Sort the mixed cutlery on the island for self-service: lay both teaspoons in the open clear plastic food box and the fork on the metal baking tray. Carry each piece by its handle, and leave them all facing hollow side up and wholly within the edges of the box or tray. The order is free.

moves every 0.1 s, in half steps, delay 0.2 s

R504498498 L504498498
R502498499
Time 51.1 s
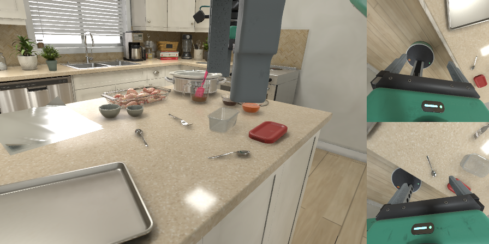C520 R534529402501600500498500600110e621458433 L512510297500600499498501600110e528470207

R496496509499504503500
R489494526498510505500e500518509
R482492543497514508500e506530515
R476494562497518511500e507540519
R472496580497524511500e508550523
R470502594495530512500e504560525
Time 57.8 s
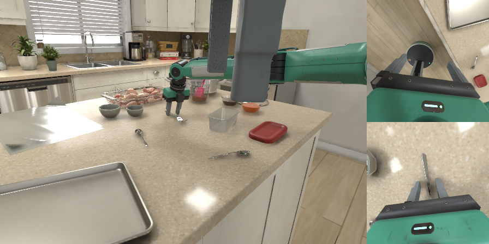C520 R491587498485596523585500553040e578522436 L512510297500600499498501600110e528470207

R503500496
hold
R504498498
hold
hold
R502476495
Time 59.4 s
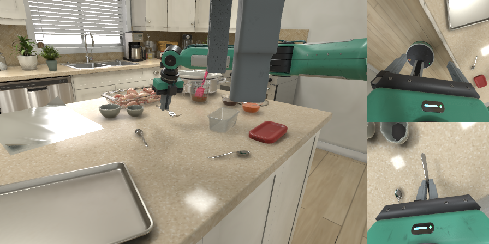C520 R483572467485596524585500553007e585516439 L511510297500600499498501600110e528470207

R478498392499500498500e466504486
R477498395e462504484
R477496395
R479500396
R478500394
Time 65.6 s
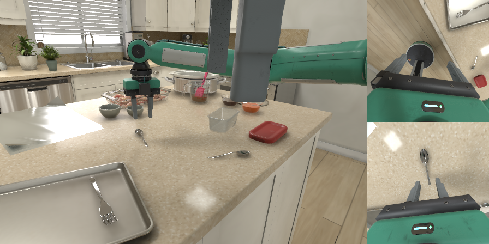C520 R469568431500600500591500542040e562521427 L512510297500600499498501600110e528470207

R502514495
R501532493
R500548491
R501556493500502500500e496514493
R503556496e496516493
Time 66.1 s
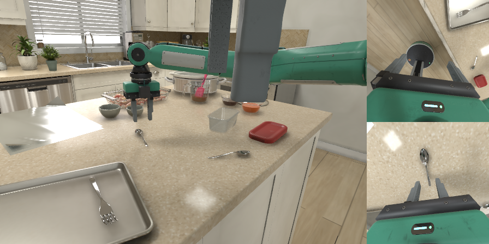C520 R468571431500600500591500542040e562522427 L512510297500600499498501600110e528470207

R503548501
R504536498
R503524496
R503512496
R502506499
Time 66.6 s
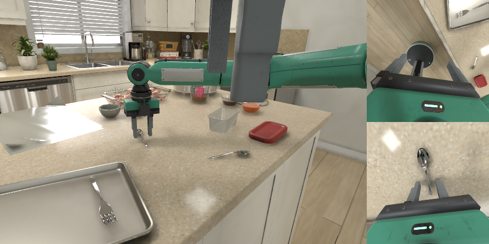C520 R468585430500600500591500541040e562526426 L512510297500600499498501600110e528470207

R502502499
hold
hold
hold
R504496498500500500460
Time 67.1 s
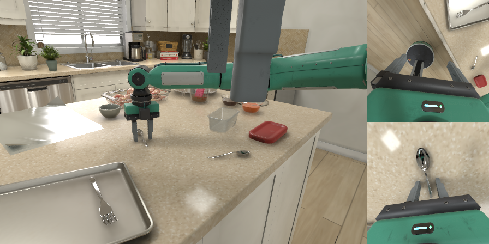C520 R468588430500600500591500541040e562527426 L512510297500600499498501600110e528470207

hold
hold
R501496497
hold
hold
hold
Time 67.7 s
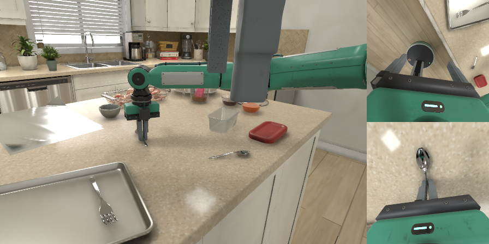C520 R468588430500600499591500541006e562527426 L512510297500600499498501600110e528470207

hold
R504476498501498502500
R506456499501494502500
R511446503500482500500
R516448505500472500500
R523452510500466500500
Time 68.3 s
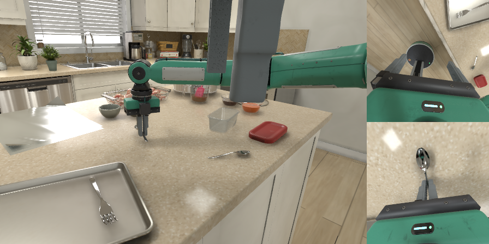C520 R468582430500600500590501545006e563526427 L512510297500600499498501600110e528470207

R532456513502462499500
R539460518500462500500
R544464520500462500500
R548470522500462500500
R548476522500462500500e538484521
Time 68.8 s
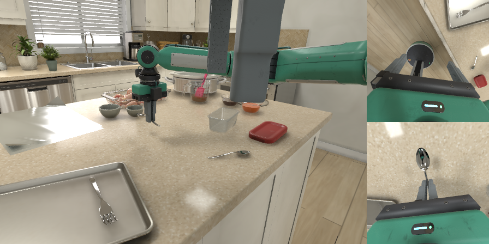C520 R476571435500600500570500571006e569521431 L512510297500600499498501600110e528470207

R550480522500462500500e538482521
R550482523500462500500e537484519
R550486523500462500500
R551488525500462500500
R551490525500464500500
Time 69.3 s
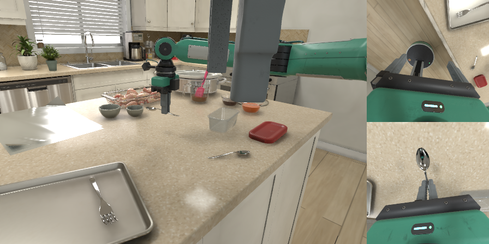C520 R489566441500600500540500592006e582516438 L512510297500600499498501600110e528470207

R551490525500464500500
R552492527500462500500
R551494525500462500500
R551496525500462500500
R551496525502462499500
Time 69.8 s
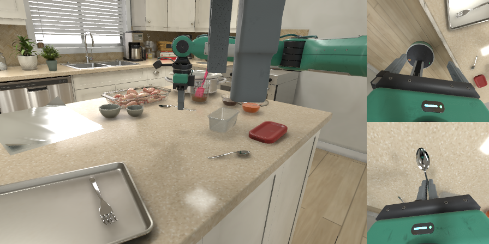C520 R502564449500600500506500600006e595512442 L512510297500600499498501600110e528470207

R551496525502464499500
R551498525500464500500
R551498525500462500500
R551498525500462500500
R551498525501462502500
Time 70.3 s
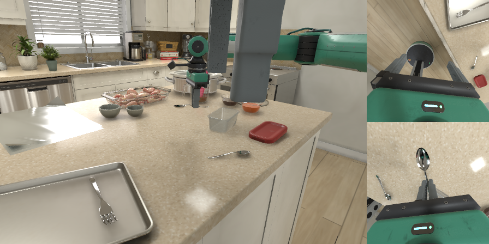C520 R515564456500600500471500596006e608507445 L512510297500600499498501600110e528470207

R553498524501462502500
R551498525500462500500
R552498527500462500500
R551498525500464500500e539488498
R551498525500464500500
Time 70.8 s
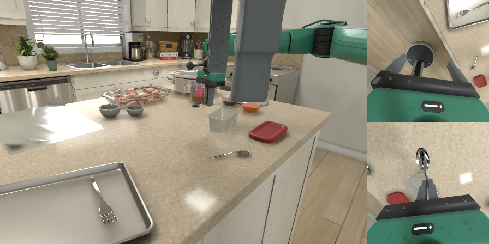C520 R529565463500600500439500579006e620500445 L512510297500600499498501600110e528470207

R548498522500466500500
R542498521500470500500
R533498516502476499500
R523498510500482500500
R513496504501490502500
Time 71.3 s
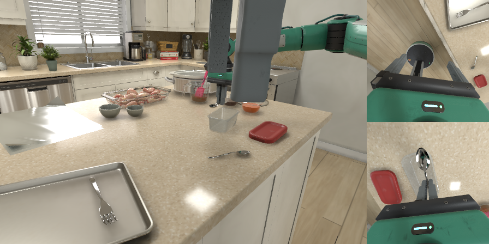C520 R541565470500600500417500556006e630496444 L512510297500600499498501600110e528470207

R506496499
hold
hold
R504514500
R506534503
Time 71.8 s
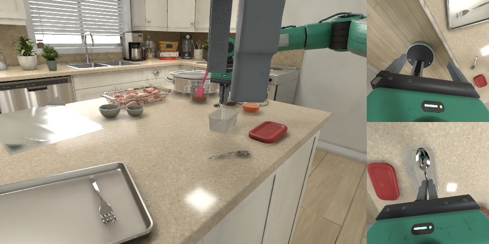C520 R543565471500600500414500551006e633495443 L512510297500600499498501600110e528470207

R505552502
R503562501
R502562499
R502556499
R502540499
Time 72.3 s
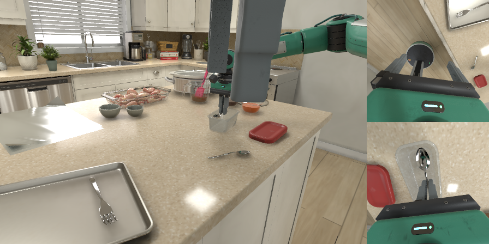C520 R544578472500600500414500551006e631495444 L512510297500600499498501600110e528470207

R501526497
R503514496
R504508498
hold
hold
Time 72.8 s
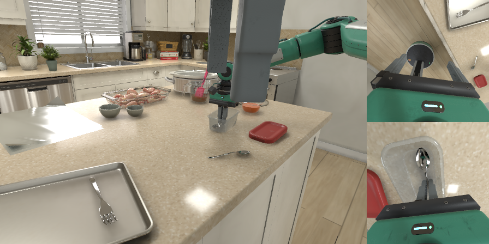C520 R544587471500600500414500551006e628497444 L512510297500600499498501600110e528470207

hold
hold
hold
R500498500
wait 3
R504498498500498500510
R504498498500498500508
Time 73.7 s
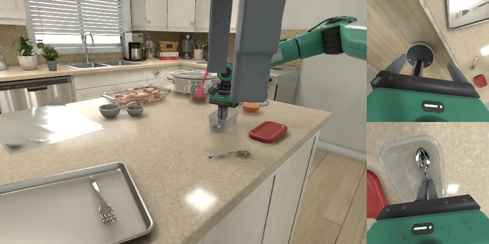C520 R544587472500600500414500551006e627497444 L512510297500600499498501600110e528470207

R502498499500500500500
hold
hold
R503496496
hold
hold
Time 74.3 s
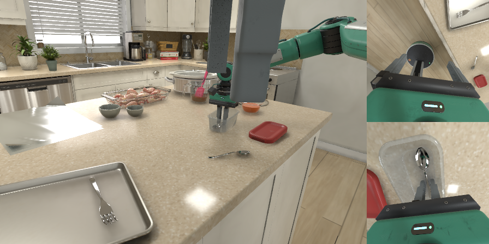C520 R544587472500600500414500551014e627497444 L512510297500600499498501600110e528470207

hold
R502476499
R502450499
R503426496
R502414490500502500500
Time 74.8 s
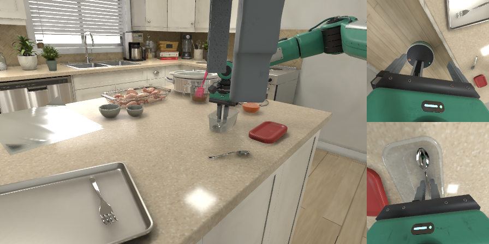C520 R544584472500600500414500551014e628497444 L511510297500600499498501600110e528470207

R498424462500512500500
R495444430500526500500
R492470407499532498500e506500499
R489488397499536498500e498506501
R487500394500536500500e492508502
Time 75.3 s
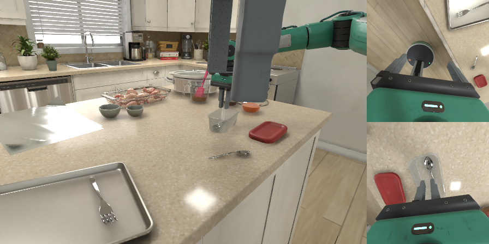C520 R543567462500600500421500561014e633493443 L512510297500600499498501600110e528470207

R490502395498536501500
R490502395497536499500
R490500395497536499500
R490502395500536500500
R491502396500536500500
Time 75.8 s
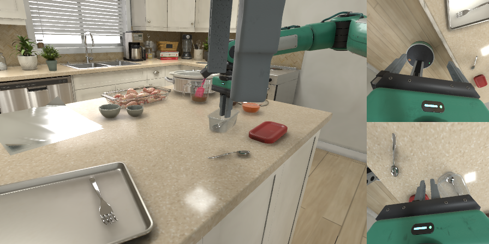C520 R539567434500600500446500584014e632494443 L512510297500600499498501600110e528470207

R491502405498534501500
R494502415497530499500
R494500433499522498500
R497500452500516500500
R500498473
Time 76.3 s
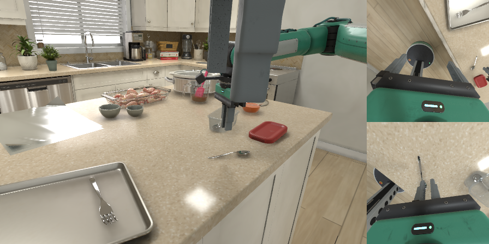C520 R536567409500600500473500596014e623498445 L512510297500600499498501600110e528470207

hold
L504498498
hold
R502502499500500500526
R504514498
R505530497
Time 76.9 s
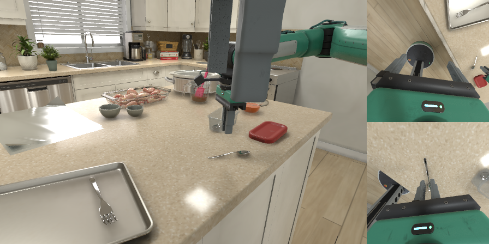C520 R536568405500600500478500598014e620500445 L512510297500600499498501600110e528470207

R505548497
R504558498
R502556499
R501548497
R503536496
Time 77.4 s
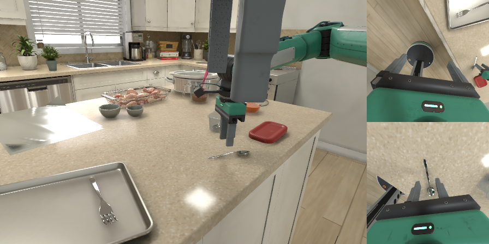C520 R536578405500600500478500598040e618501445 L512510297500600499498501600110e528470207

R504524498
R502514499
R502508499
hold
hold
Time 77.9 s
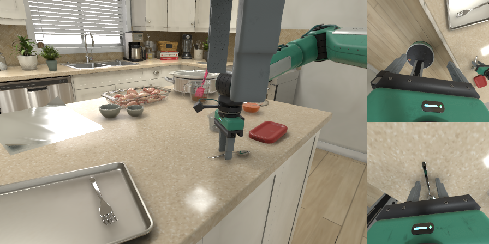C520 R536587405500600500478500598040e616503445 L512510297500600499498501600110e528470207

hold
R502498499500500500460
hold
hold
hold
hold
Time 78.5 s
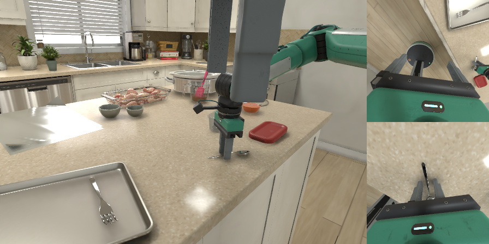C520 R536588405500600500478500598017e616503445 L512510297500600499498501600110e528470207

hold
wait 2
R504476498
R503452501500496500500
R505432513500484500500
R507424530500474500500
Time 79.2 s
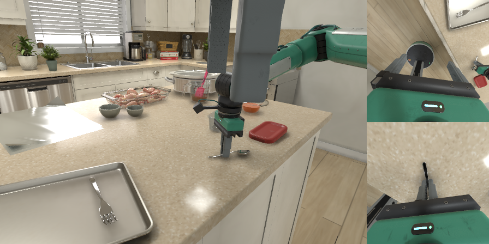C520 R536586405500600500478500598006e616503445 L511510297500600499498501600110e528470207

R511430555501468502500e542484498
R514442574500466500500e546482497
R516456587500464500500e540482495
R517472593502464499500
R517480597501464502500
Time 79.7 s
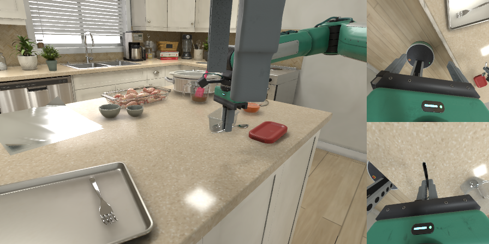C520 R538569416500600500456500590006e627497444 L512510297500600499498501600110e528470207

R517488597501466502500
R517494597503466501500
R517498597503464501500
R517500588502468499500
R514498578502472499500
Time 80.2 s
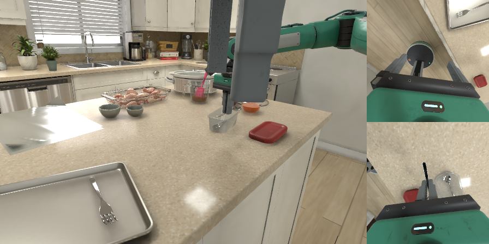C520 R542565443500600500429500571006e635493443 L512510297500600499498501600110e528470207

R512498562501476502500
R511498542501484502500
R507498521503492501500
hold
hold
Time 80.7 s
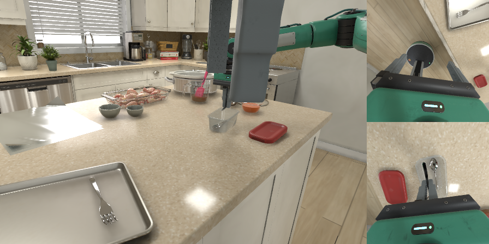C520 R545565462500600499415500552006e636492442 L512510297500600499498501600110e528470207

R501496497500500500500
R502500499
R502514499
R502532499
R500550500
